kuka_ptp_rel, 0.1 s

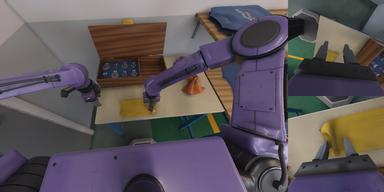R joints 124 16 41 118 -58 -51 93, 386 -75 19, -1 0 -100, 0 100 0, 48. L joints 139 58 40 130 -51 -84 3, 390 226 125, 0 0 -100, 99 17 0, 50. Torso joints 699. Base. Head -6 60. Camera 116 -7 607, 50 -5 -87, -10 -100 0

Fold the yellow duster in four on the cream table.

R: PTP_REL {A1 -0.45, A2 0.46, A3 0.28, A4 -0.07, A5 -0.41, A6 -0.52, A7 0.27}
